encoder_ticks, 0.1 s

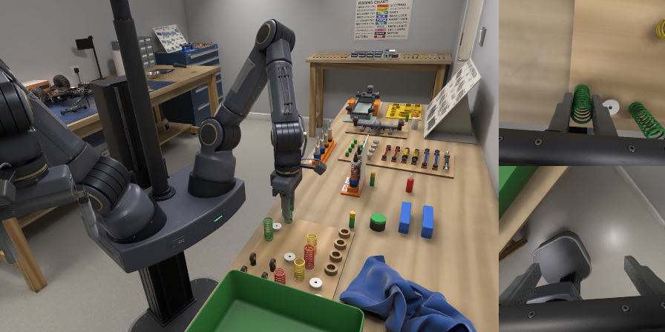R joints -26 -12 -34 100 -26 87 16, 310 -379 255, 0 1 -100, -39 -92 -1, 110. L joints 10 25 26 120 -41 50 62, 372 161 49, 0 0 -100, 30 -95 0, 24. Torso joints 504. Base. Camera 854 -449 589, -64 62 -45, 72 69 -7
1748,1916,1656,3189,1752,3034,2229,110,2159,2336,2338,3418,1584,2616,2757,24,504,0,0,2048

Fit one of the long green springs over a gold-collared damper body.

1748,1916,1656,3189,1752,3035,2229,110,2159,2336,2338,3418,1584,2616,2756,18,504,0,0,2048
